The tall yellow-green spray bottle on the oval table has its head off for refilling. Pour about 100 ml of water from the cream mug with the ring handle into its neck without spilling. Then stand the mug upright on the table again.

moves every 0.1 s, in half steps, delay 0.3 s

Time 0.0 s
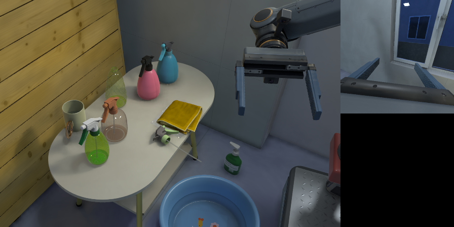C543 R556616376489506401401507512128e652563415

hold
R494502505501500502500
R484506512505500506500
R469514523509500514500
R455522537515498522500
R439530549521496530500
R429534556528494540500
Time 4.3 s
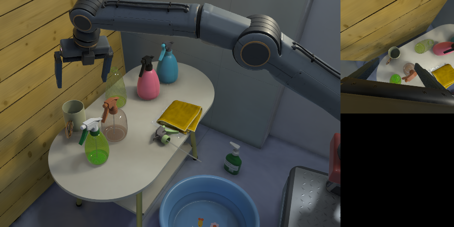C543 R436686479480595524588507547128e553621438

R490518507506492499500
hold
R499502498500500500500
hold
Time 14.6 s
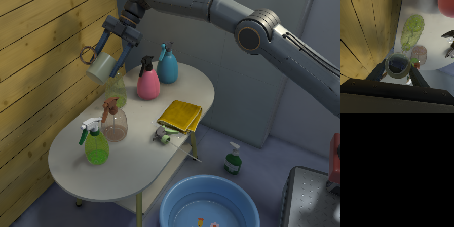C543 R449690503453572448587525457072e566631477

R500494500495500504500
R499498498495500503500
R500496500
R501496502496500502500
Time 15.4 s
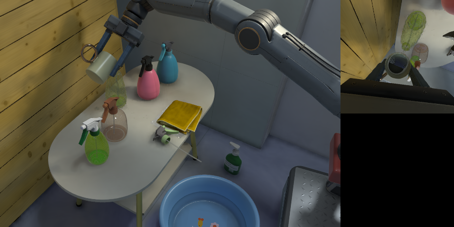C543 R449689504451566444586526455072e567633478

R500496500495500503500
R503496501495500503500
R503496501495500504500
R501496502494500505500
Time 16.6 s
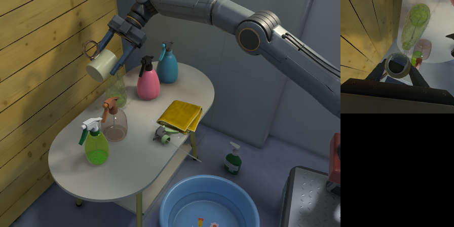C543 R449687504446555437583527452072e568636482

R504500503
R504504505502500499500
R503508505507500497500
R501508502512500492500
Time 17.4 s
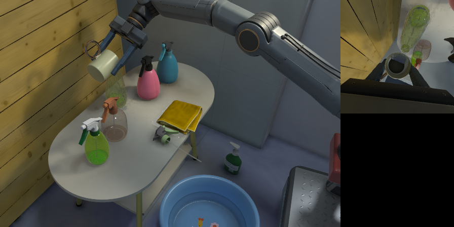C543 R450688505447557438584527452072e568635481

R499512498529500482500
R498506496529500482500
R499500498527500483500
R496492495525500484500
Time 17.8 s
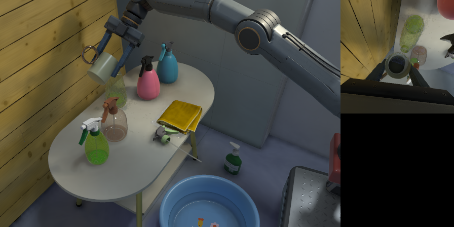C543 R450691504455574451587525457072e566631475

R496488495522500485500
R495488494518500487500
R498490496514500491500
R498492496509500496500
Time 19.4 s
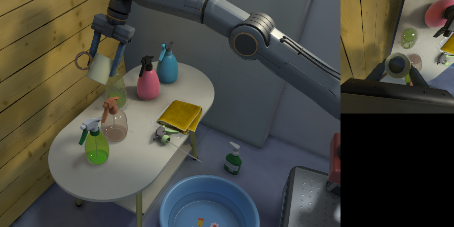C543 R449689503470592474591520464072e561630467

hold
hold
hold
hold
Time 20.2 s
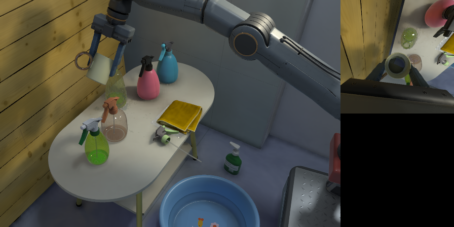C543 R449689503470592474591520464072e561630467

hold
hold
hold
hold
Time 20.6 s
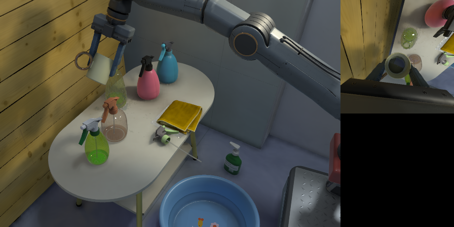C543 R449689503470592474591520464072e561630467

hold
hold
hold
hold
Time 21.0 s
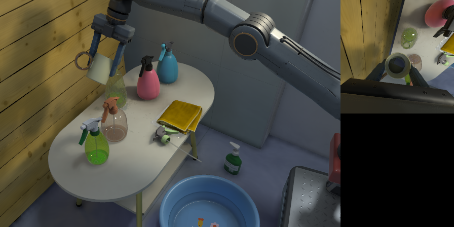C543 R449689503470592474591520464072e561630467

hold
hold
hold
hold
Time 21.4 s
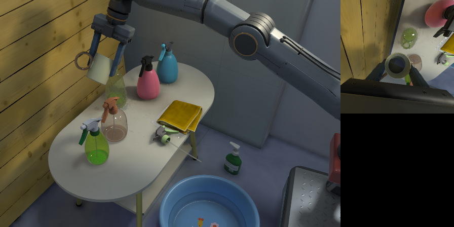C543 R449689503470592474591520464072e561630467

hold
hold
hold
hold
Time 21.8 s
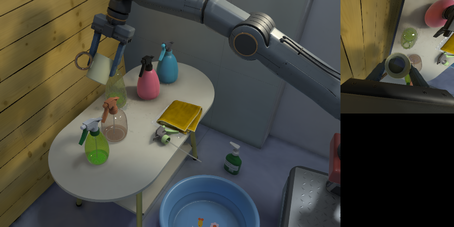C543 R449689503470592474591520464072e561630467

hold
hold
hold
hold
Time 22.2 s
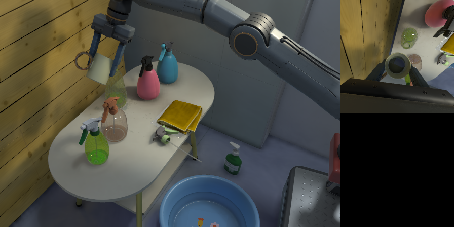C543 R449689503470592474591520464072e561630467

hold
hold
hold
hold
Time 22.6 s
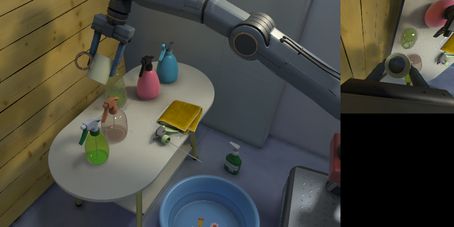C543 R449689503470592474591520464072e561630467

hold
hold
hold
hold
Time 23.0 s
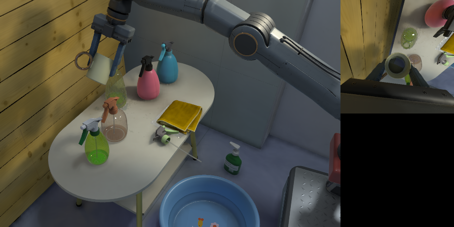C543 R449689503470592474591520464072e561630467

hold
hold
hold
hold
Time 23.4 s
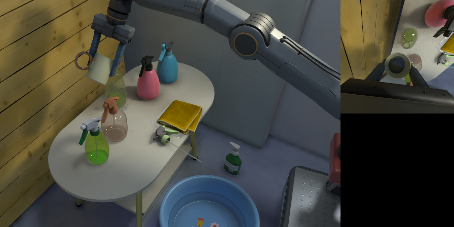C543 R449689503470592474591520464072e561630467

hold
hold
hold
hold
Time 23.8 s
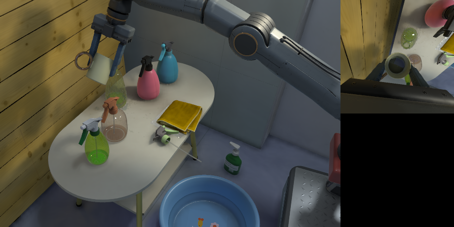C543 R449689503470592474591520464072e561630467

hold
hold
hold
hold
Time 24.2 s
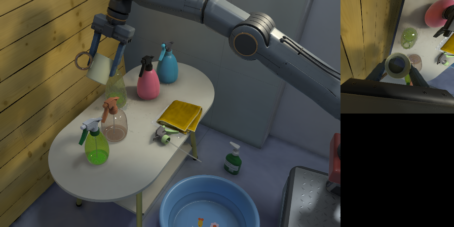C543 R449689503470592474591520464072e561630467

hold
hold
hold
hold
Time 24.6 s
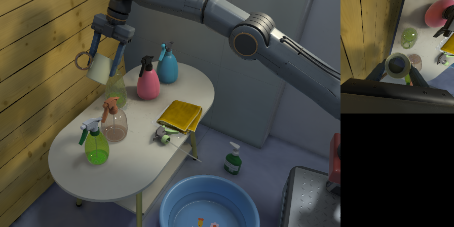C543 R449689503470592474591520464072e561630467

hold
hold
hold
hold
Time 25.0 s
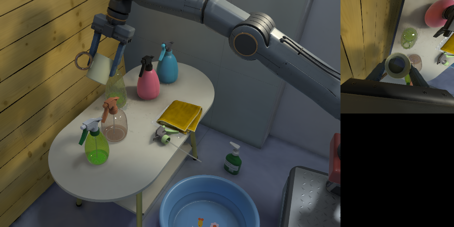C543 R449689503470592474591520464072e561630467

hold
hold
hold
hold
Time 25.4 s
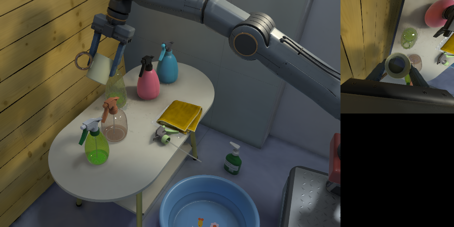C543 R449689503470592474591520464072e561630467

hold
hold
hold
hold
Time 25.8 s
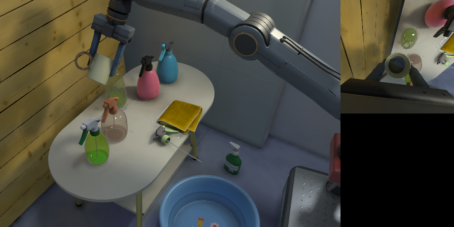C543 R449689503470592474591520464072e561630467

hold
hold
hold
hold
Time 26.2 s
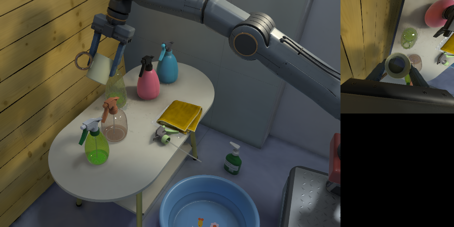C543 R449689503470592474591520464072e561630467

hold
hold
hold
hold
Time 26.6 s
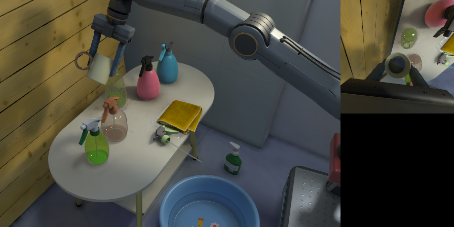C543 R449689503470592474591520464072e561630467

hold
hold
R492502493500498500500
R484506485503494501500
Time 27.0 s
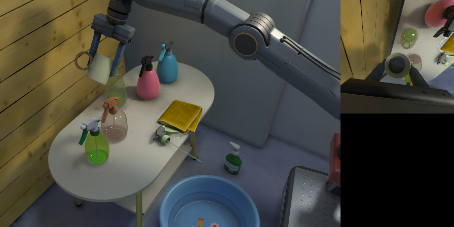C543 R449689503470592474591520464072e561630467

R478514477510488502500
R476518472514482502500
R476520472517480503500
R479522474519480502500
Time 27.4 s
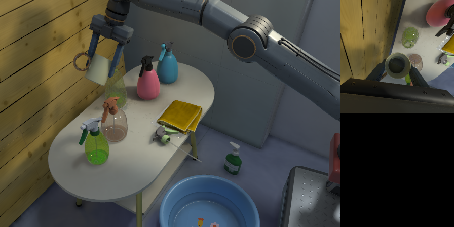C543 R447690501470592475592521467072e559632466

R482516480521480501500
R483520479522478499500
R483522484522476499500
R483520484522476499500
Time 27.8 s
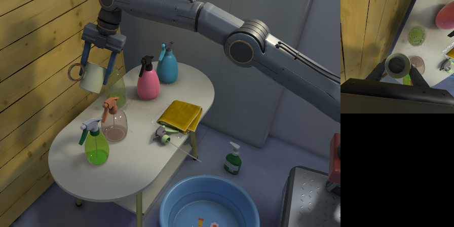C543 R442695496472594483595525483072e556631460

R480522485524476500500
R477520484524476500500
R475520485526476499500
R476524487526476499500
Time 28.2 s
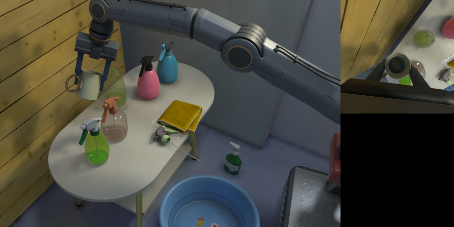C543 R438700492475597493597525503072e553633455

R475522490526476499500
R475524490523476498500
R475526490523474498500
R476524491523474498500
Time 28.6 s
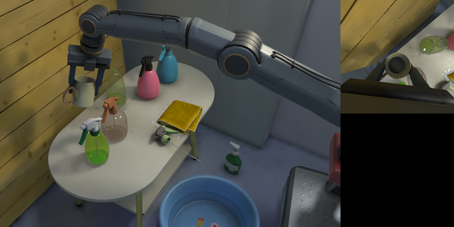C543 R434704489476597507594522525072e550635449

R474524492522474496500
R476522491522474496500
R481532493523474493500
R488544497522476494500
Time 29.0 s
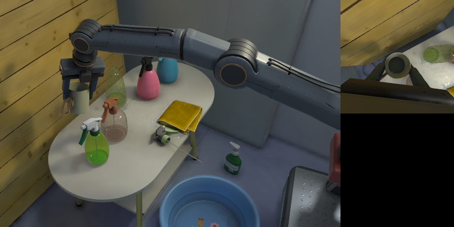C543 R428710487475595519588514545072e547641444

R492560497515482495500
R495556498510488498500
R498546501
R500532500
